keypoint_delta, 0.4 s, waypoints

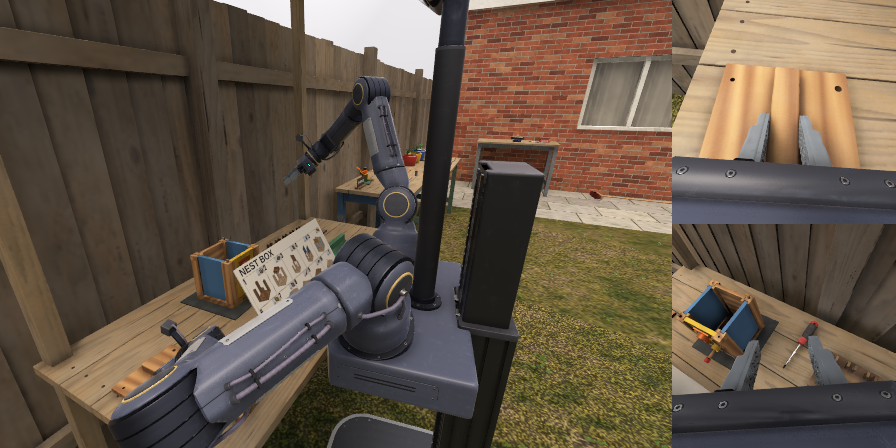R -190 272 1213, -76 64 -11, -15 0 99, 50. L -411 611 596, -70 63 34, 44 0 90, 29. Base. Camera 641, 0 35 94, 100 0 0

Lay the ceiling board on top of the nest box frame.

R501501500 L500453500488499474514499527 B500501500
